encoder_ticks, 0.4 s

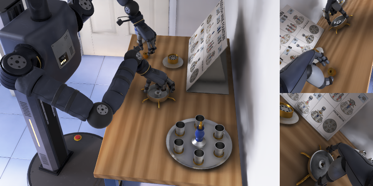R joints 65 0 -84 96 31 -84 69, 460 162 35, 1 0 -100, 91 41 0, 96, tips 15 -12 123, 24 106 124, 7 106 125, -10 40 66, -21 39 60. L joints 45 118 -82 132 90 -16 -11, 303 412 47, 0 0 -100, -92 39 0, 41, tips 15 -19 124, 24 -75 125, 7 -75 125, -10 -40 66, -21 -39 60. Torso joints 655. Base. Camera 853 -927 1086, -30 67 -68, 93 37 -4
2787,2044,1087,3138,2398,1092,2827,96,15,-12,123,24,106,124,7,106,125,-10,40,66,-21,39,60,2556,3388,1115,3555,3077,1869,1919,41,15,-19,124,24,-75,125,7,-75,125,-10,-40,66,-21,-39,60,655,0,0,2048

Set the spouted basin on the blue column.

2783,2045,1078,3132,2392,1103,2832,96,15,-12,123,24,106,124,7,106,125,-10,40,67,-21,39,60,2557,3389,1116,3556,3079,1868,1917,41,15,-19,124,24,-75,125,7,-75,125,-10,-40,67,-21,-39,60,654,0,0,2048
